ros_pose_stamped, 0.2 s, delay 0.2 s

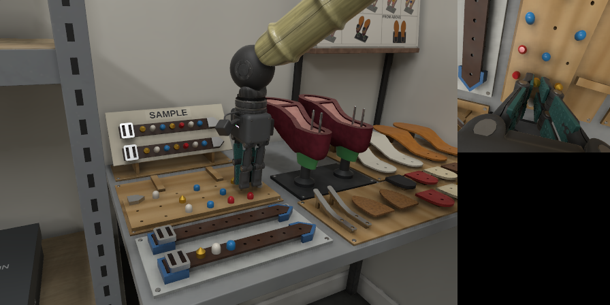R 845 -116 31, 0 0 -100, 100 -4 0, 12. Camera 291 218 325, 83 -43 -35, -45 -89 2
pose: {position: {x: 0.8445, y: -0.1155, z: 0.0309}, orientation: {x: -0.720, y: -0.694, z: -0.001, w: 0.001}}
gripper: {position: 0.0123}

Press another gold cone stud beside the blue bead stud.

pose: {position: {x: 0.7816, y: -0.0816, z: 0.0404}, orientation: {x: -0.721, y: -0.693, z: 0.000, w: 0.001}}
gripper: {position: 0.0005}
